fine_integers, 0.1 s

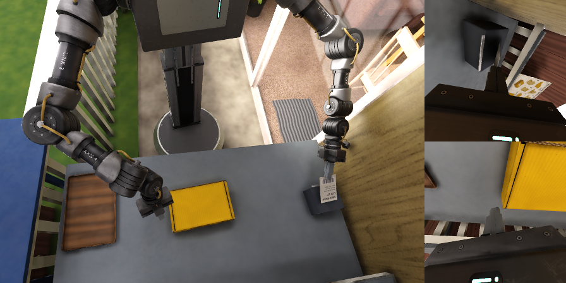R 631 -253 144, 41 0 -91, -21 97 -9, 0. L 663 440 134, 80 -27 -53, 55 -3 84, 0. Base. Camera 742 -162 1023, -36 18 -91, 28 96 8
63067,-25350,14411,-3140,27065,-638,0,66253,44008,13425,16943,14131,6414,0,0,0,0

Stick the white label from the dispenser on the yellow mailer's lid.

62969,-25315,14471,-3139,27049,-643,0,65997,44238,17171,16644,13433,6912,0,-38,0,5
